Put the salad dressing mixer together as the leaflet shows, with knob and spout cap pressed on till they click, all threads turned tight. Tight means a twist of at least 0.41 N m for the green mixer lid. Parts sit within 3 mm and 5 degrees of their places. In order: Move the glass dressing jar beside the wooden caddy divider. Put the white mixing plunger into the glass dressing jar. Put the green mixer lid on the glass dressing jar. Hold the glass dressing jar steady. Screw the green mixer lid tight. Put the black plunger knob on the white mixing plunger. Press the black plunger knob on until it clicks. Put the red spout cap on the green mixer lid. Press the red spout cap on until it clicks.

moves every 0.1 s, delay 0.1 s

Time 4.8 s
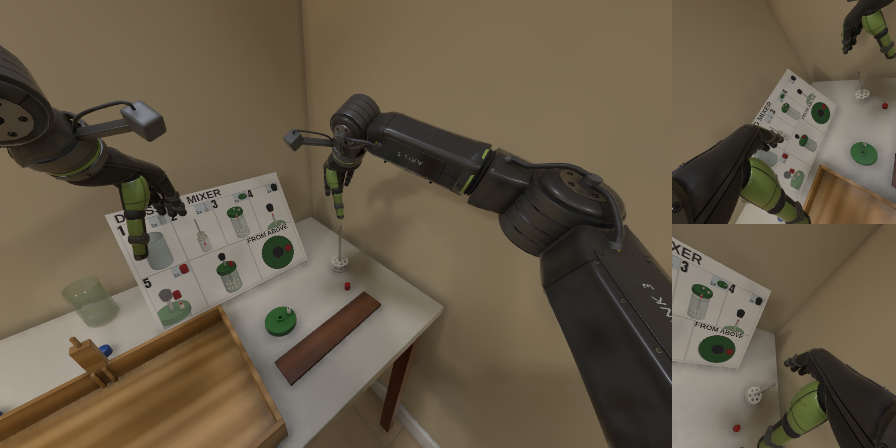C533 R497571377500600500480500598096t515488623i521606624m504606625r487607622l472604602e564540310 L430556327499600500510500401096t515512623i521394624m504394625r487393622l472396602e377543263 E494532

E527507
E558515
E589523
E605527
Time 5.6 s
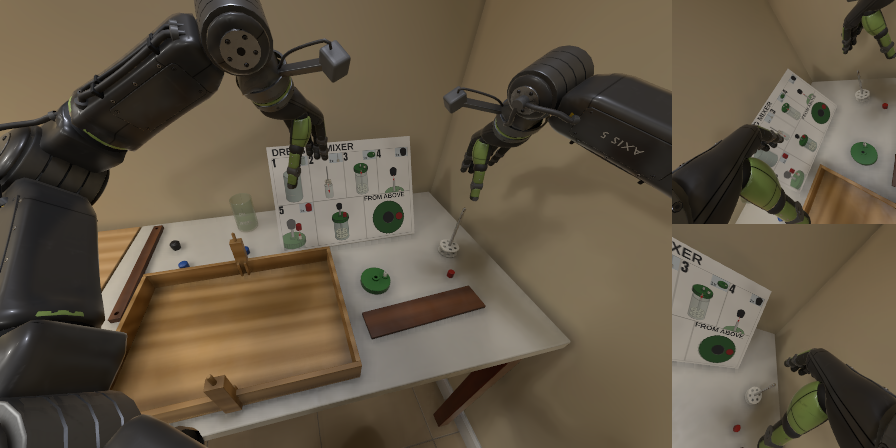C541 R578567355500600500535500594096t515488623i521606624m504606625r487607622l472604602e600537262 L494552349500600500456500410096t515512623i521394624m504394625r487393622l472396602e416539321 E525540

hold
hold
hold
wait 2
R505507503t500509501i500491501m500491500r500491500l500493504 L493499507500498500500t500491501i500509501m500509500r500510500l500507504
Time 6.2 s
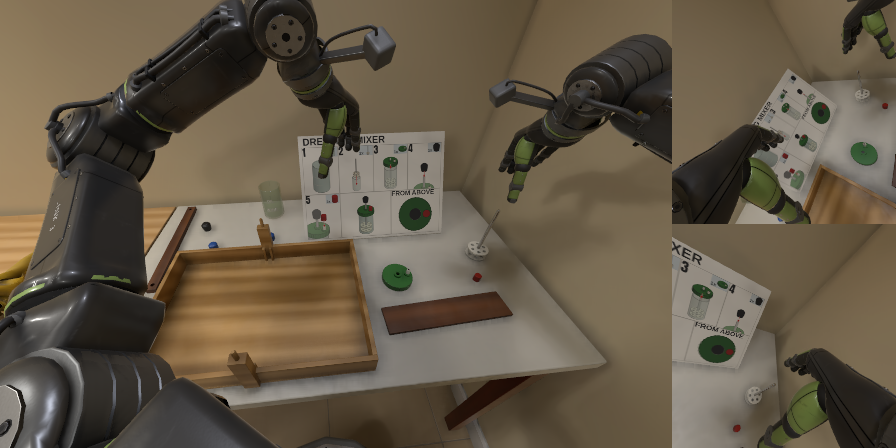C542 R583567351500600500539500592096t515488623i521606624m504606625r487607622l472604602e601537258 L500552349500600500452500412096t515512623i521394624m504394625r487393622l472396602e420539325 E528541

R511515509t500512501i500488501m500488500r500488500l500491505 L485499517500495500500t500495502i500503501m500502500r500506500l500504502
R517524515500499500500t500512501i500486501m500488500r500488500l500491504 L476499527500493500500t500479504i500511503m500508500r500508500l500505503
R520529519t500512500i500489500m500488500r500488500l501490504 L470500534500491500500t500496500i500504500m500505500l500503501
R521530518500499500500t500513500i500488500m500488500r500488500l501492503 L467500537500490500500t500485501i500509501m500505500r500503500
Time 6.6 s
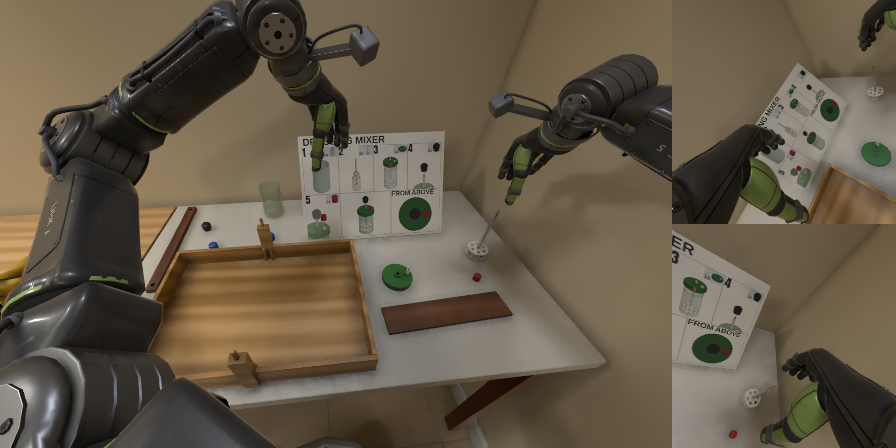C542 R588573355500600500538500593081t515499624i521594625m504595625r488596622l472596607e600540260 L494552356500600500458500409090t515504625i521399626m504399625r488400622l472402606e417541324 E528541

R520527516t500512500i500489500m500488500r500488500l500483502 L466501538501489500500t500505498i500498498m500502500
R515520511t500512500i500489500m500488500r500488500l500487501 L466507538501489500500t500499500i500499500m500503500
R509512507t500511500i500488500m500488500r500488500l500491499 L468515536501489501500t500508499i500497499m500501500e490505495
R505504503t500510500i500489500m500488500r500489500l500493499 L470523533501489501500e491508496
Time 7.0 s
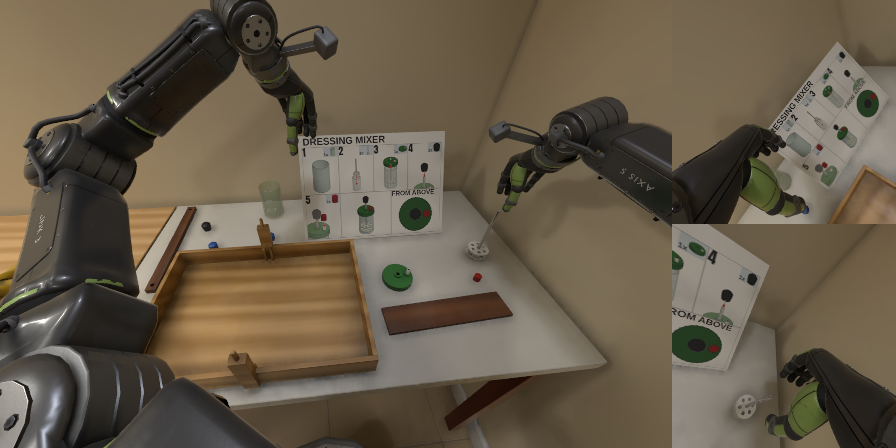C542 R596586363499600499537501593049t515515624i521578626m504579625r488579622l472578610e597548265 L477555375500600500475500403078t515498625i521404626m504405625r488403622l472403606e411544321 E528541

Rt500508500i500494500m500495500r500495500l500497500 L473528530501489500500t500504499i500500499m500499500e492512497
R500499498t500502500i500497500m500496500r500496500l500496500 L475534528500489500500
Rt500499500m500499500l500498500 L476536527500489500500
Rt500504499i500496499m500497499 L476538527501489500500
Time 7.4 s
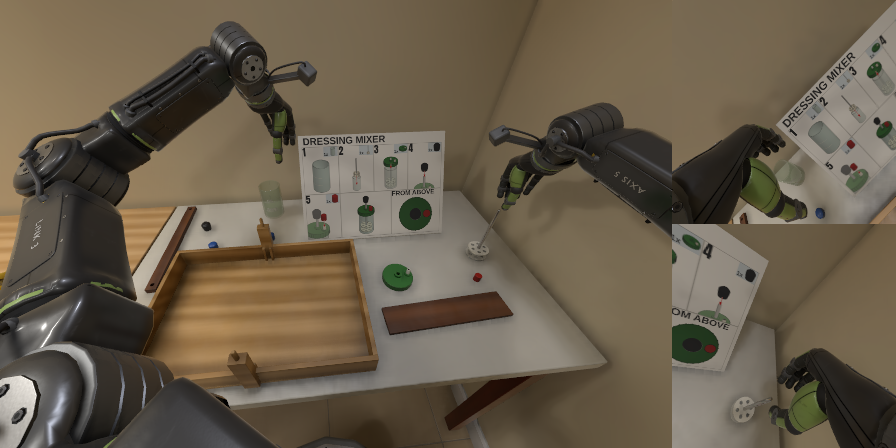C542 R597587364499600500537500593033t515523625i521570626m504571625r488571622l472574609e597548265 L466567388500600500490500401082t515502625i521404625m504404625r488403622l472403606e408548320 E528541

Rt500501500i500499500m500499500 L476537526501489500500
Rt500505499i500498499m500499499 L476536526501489500500
Rt500500501i500502500m500501500 L476536526501490500500
L478534524501491500500
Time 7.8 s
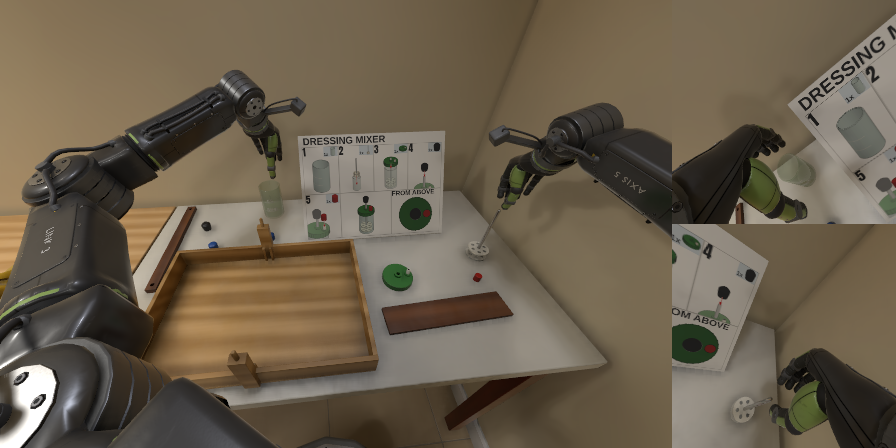C542 R597587364500600500537500593029t515524624i521568625m504569625r488570622l472572609e597548265 L455584400500600500507500400083t515502624i521404625m504404625r488403622l472403606e407554320 E528541

L481529521500491500500
L486521515500493500500e508504505
Rt500500499 L492513509501496500500e505501503
L496505504
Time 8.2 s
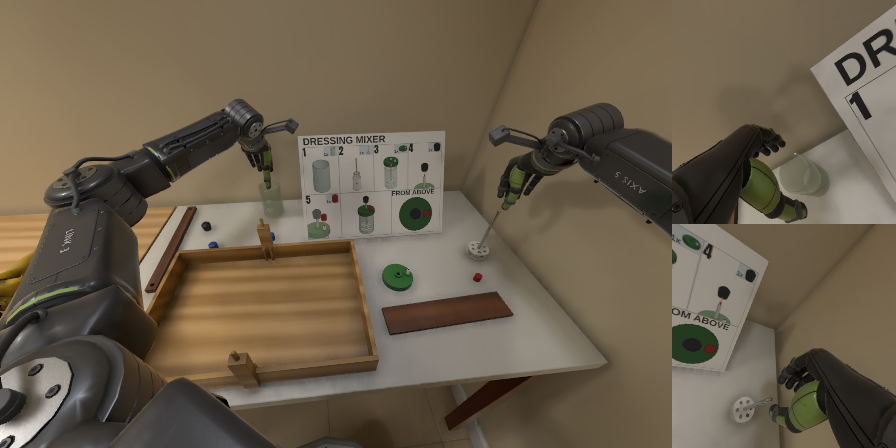C542 R597587364499600500537500593030t515524625i521569625m504570625r488570622l472572609e597548265 L446598411500600499520499402083t515502624i521404625m504404625r488403622l472403606e410558322 E528541

hold
hold
L501498498
L501500498
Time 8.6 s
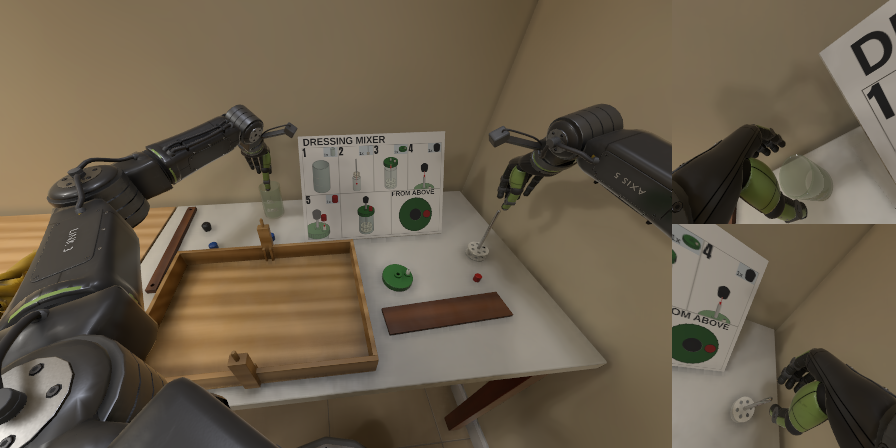C542 R597587364499600500537500593030t515524624i521569625m504570625r488570622l472572609e597548265 L446599412500600500520500402083t515502624i521404625m504404625r488403622l472403606e410558322 E528541

L501505497
L501511495501499501500
L501516496
L501518497500500500500
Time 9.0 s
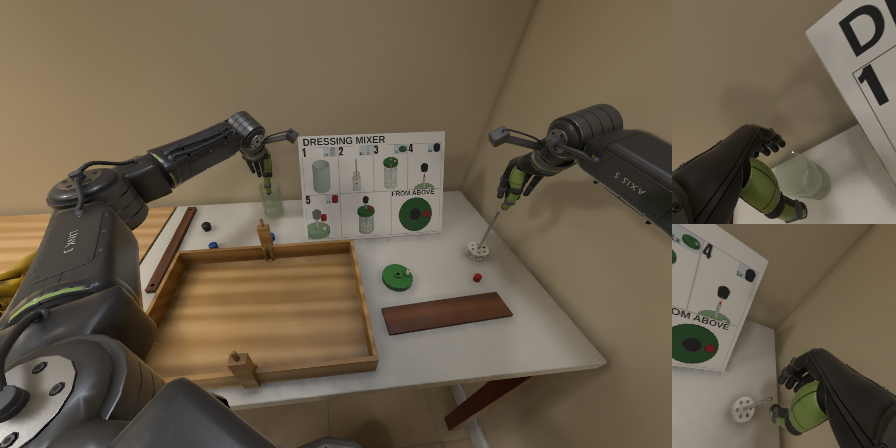C542 R597587364499600500537500593030t515524624i521569625m504570625r488570622l472572609e597548265 L446603411499600501521501402083t515502624i521404625m504404625r488403622l472403606e409559321 E528541

L501514498
L501509498
L500504498
hold
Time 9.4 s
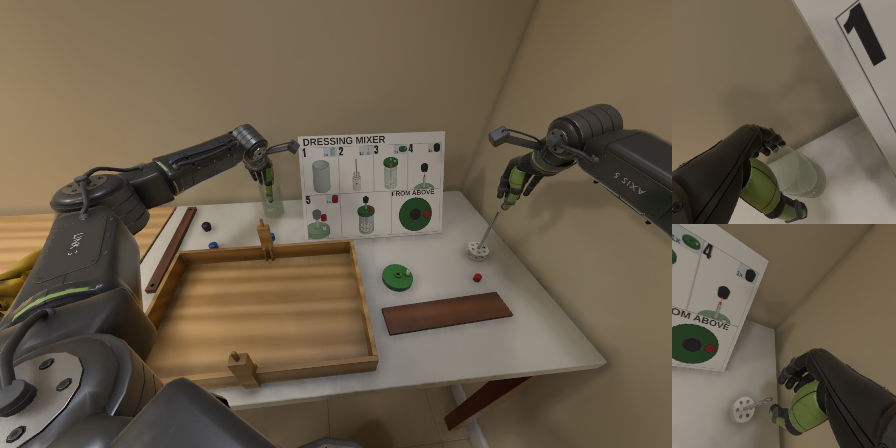C542 R597587364499600500537500593030t515524624i521569625m504570625r488570622l472572609e597548265 L446609411499600501521501402083t515502624i521404625m504404625r488403622l472403606e409561321 E528541

hold
L501498499
Lt500495500i500506500m500505500r500505500l501513503
Ll501514503
Lt500495500i500506500m500505500r500505500l500512502
Lt500495500i500506500m500505500r500505500l500508501
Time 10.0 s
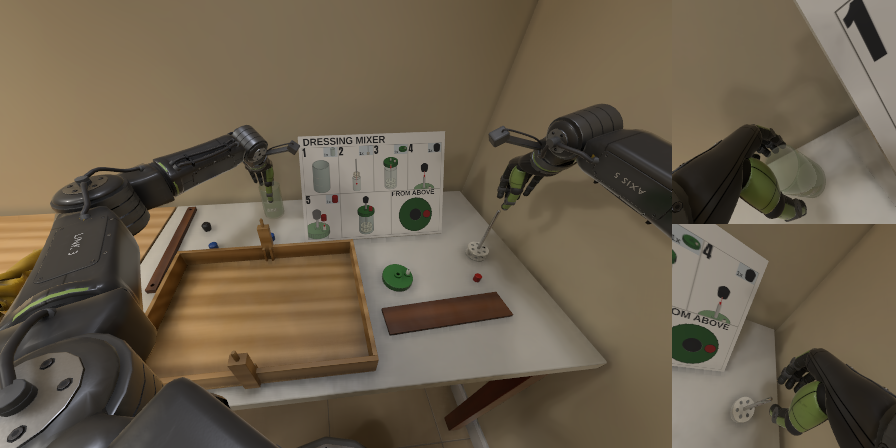C542 R597587364499600500537500593030t515524624i521569625m504570625r488570622l472572609e597548265 L446609411500600501521501402074t515498624i521410625m504408625r488407622l473416609e409561321 E528541

Lt500495500i500506500m500505500r500505500l500506500
Lt500495500i500501500m500505500r500505500l500506500
Lt500495500m500505500r500505500l500505500
Lt500495500m500505500r500505500l500506500
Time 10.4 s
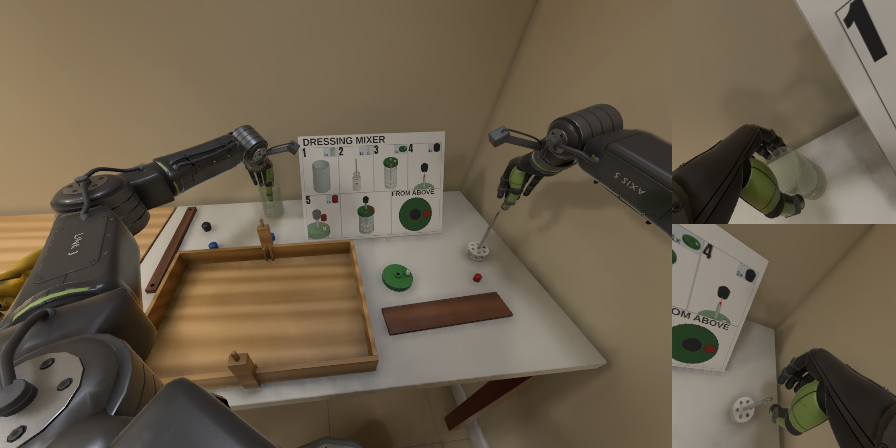C542 R597587364499600500537500593030t515524624i521569625m504570625r488570622l472572609e597548265 L446609411500600501521501402064t515492624i521414625m504414625r488413622l472423609e409561321 E528541

Lt500501500m500501500r500505500l500506500
Lt500488499i500508500m500503499r500504500l500492500
Lt501475497i500515500m500506499
Lt502464493i499519498m500510498
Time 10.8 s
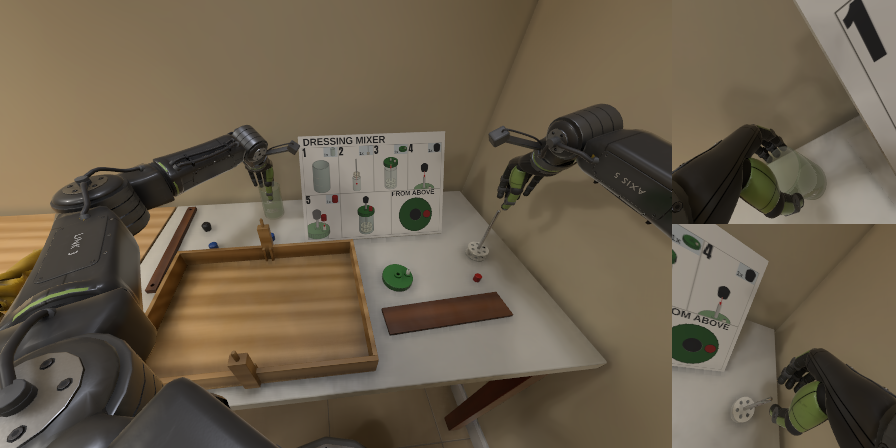C542 R597587364499600500537500593030t515524624i521569625m504570625r488570622l472572609e597548265 L446609411500600501521501402062t515491624i521414625m504415625r488418622l472427609e409561321 E528541

R500500498 L501497498
R500507498500499500500 L501488497500502500500t503465492i499521497m500513498r500503500l500502500
R500515497 L502477494500504500500t503466492
R500520497 L507468483500507500500m501514498
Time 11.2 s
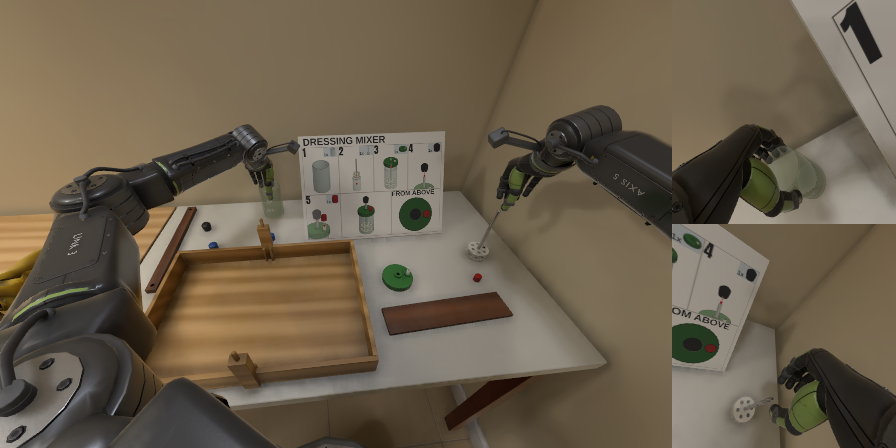C542 R597588364500600500537500593030t515524624i521569625m504570625r488570622l472572609e597549264 L446608410500600500520501402058t515488624i521415625m504415625r488420622l472418609e409561321 E528541

R500521497 L512464472500509500500
R500518497 L514468463500510500500
R500512498 L517473457500511500500
R500506499 L520477455500511500500
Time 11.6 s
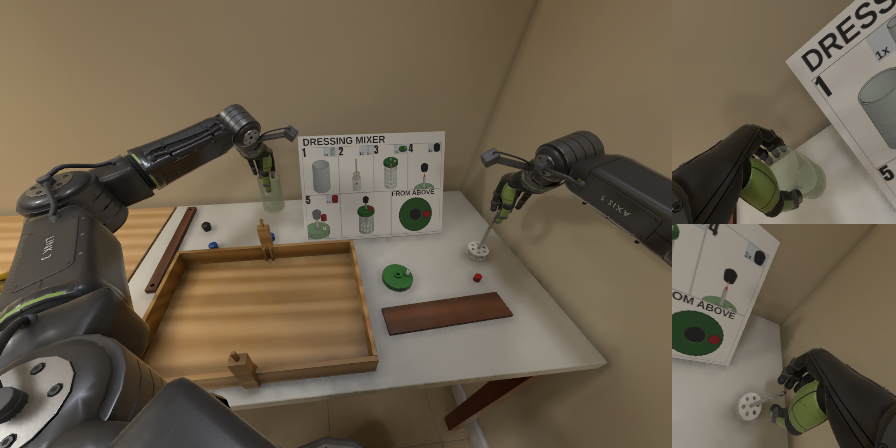C542 R597597363500600500537500593030t515524624i521569625m504570625r488570622l472572609e599553264 L451595400500600501507501400058t515488624i521415625m504415625r488422622l472420609e403558317 E528541

R500502499 L524480456500510500500
L530485460499509500500e498494497
L536488463499510500500
L540491467499513500500
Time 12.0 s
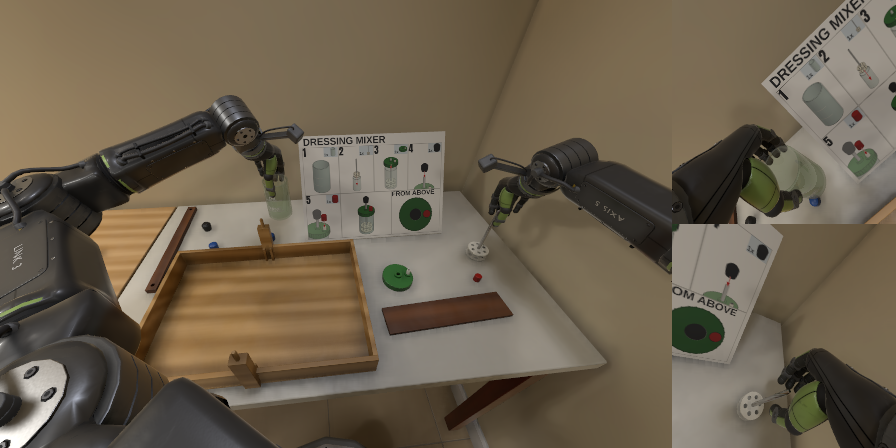C542 R597599364500600500537500593030t515524624i521569625m504570625r488570622l472572609e599554264 L463587380499600501490501400058t515488624i521415625m504415625r488422622l472420609e399555313 E528541

L542494471499516499500
L544497474500517500500
L546499476500517500500
L549500479500516499500e524495517
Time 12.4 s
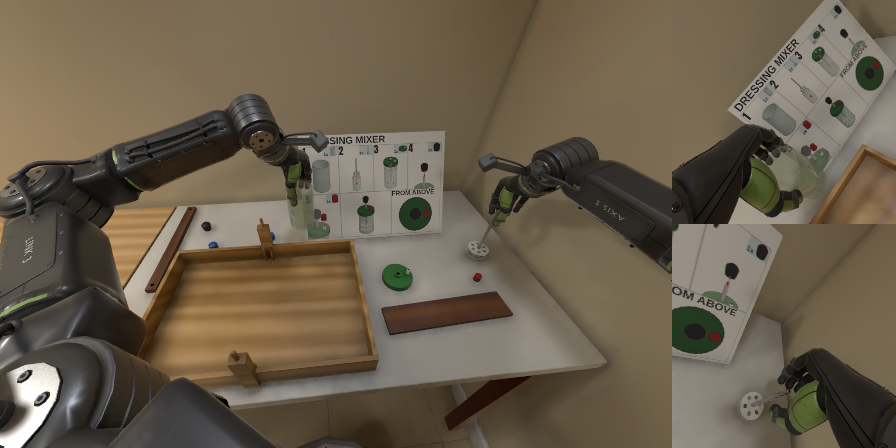C542 R597599364499600500537500593030t515524624i521569625m504570625r488570622l472572609e599554264 L481585368499600501467501406058t515488624i521415625m504415625r488422622l472420609e405555318 E528541

L549501481500515499500
L549501481500515500500
R500499498 L549503482499515500500
L549502483500515499500
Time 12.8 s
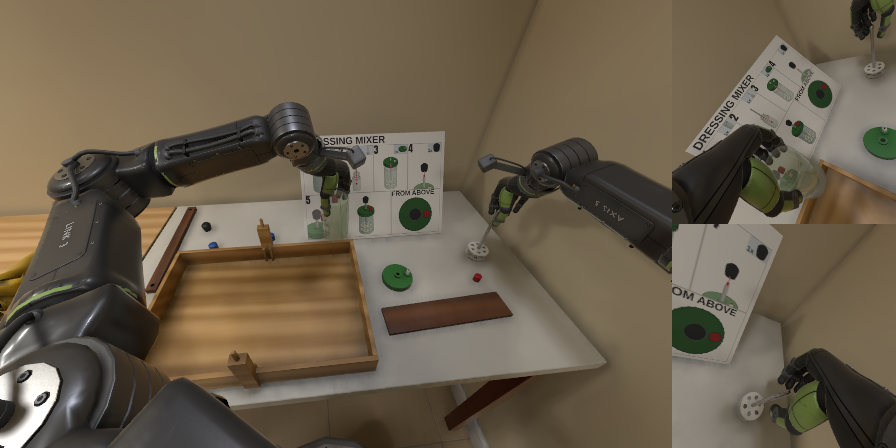C542 R597599364500600500537500593030t515524624i521569625m504570625r488570622l472572609e598554264 L500587361500600501448500414058t515488624i521415625m504415625r488422622l472420609e414554324 E528541

L549502483500515499500
L549502482500515500500e536498513
L549502482500514500500
L549502482500514499500
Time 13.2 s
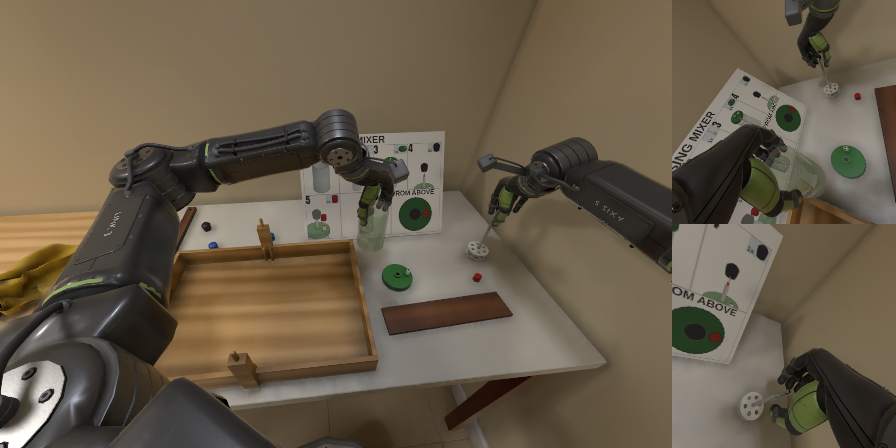C542 R596599363500600500537500593030t515524624i521569625m504570625r488570622l472572609e598554264 L522589353500600500430500429058t515488624i521415625m504415625r488422622l472420609e429554331 E528541

L549503482500515499500
L548503483500515499500
L548505483500515500500
L544513484500515500500e539505500
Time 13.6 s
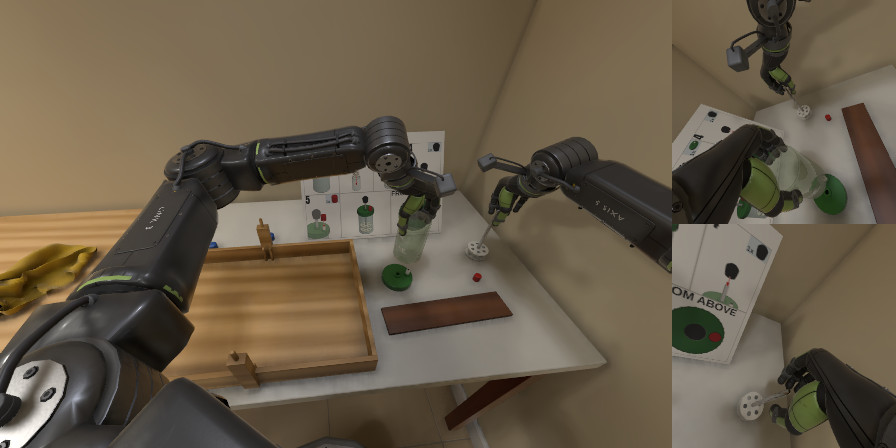C542 R596599363500600500537500593030t515524624i521569625m504570625r488570622l472572609e598554264 L543590346500600500416500446058t515488624i521415625m504415625r488422622l472420609e447555334 E528541

L538521486501514499500
L526527490501510499500
L515529493500506499500
L506524497
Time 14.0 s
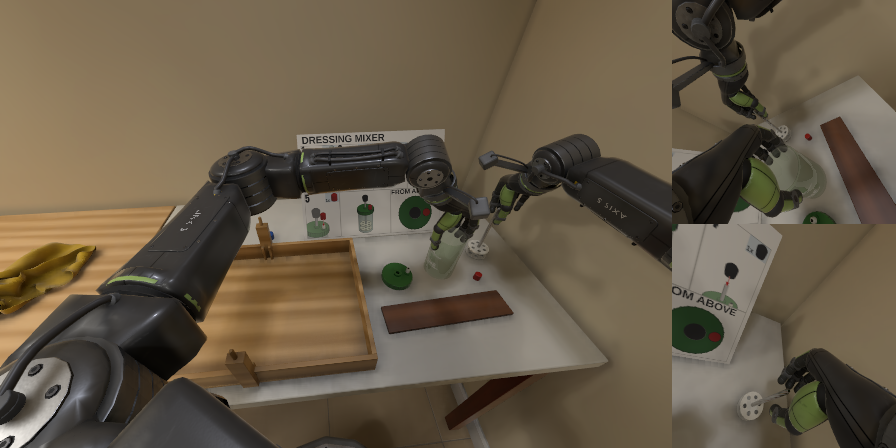C542 R596598364499600500537500593030t515524624i521569625m504570625r488570622l472572609e598553264 L561600340499600500406500465058t515488624i521415625m504415625r488422622l472420609e462560333 E528541

L501516499500501499500
L500510499
L499507499
L499502499
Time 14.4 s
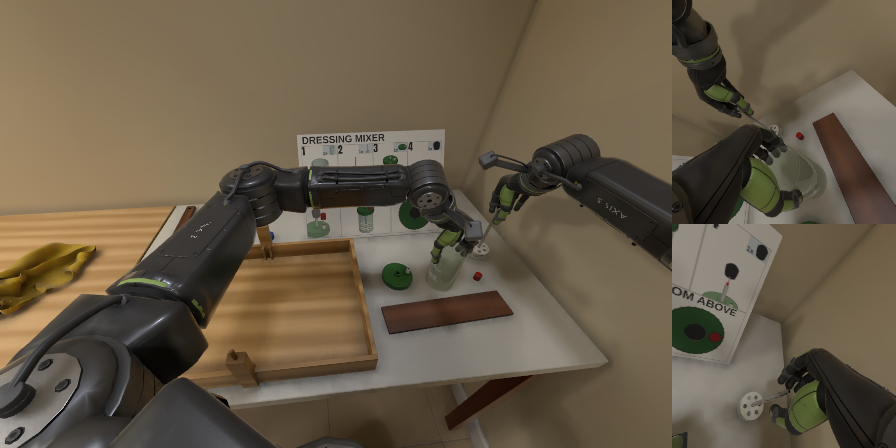C542 R596598363499600500537500593030t515524624i521569625m504570625r488570622l472572609e598553264 L562608340500600500406500467058t515488624i521415625m504415625r488422622l472420609e463564333 E528541

hold
L499499499
hold
Lt501466492
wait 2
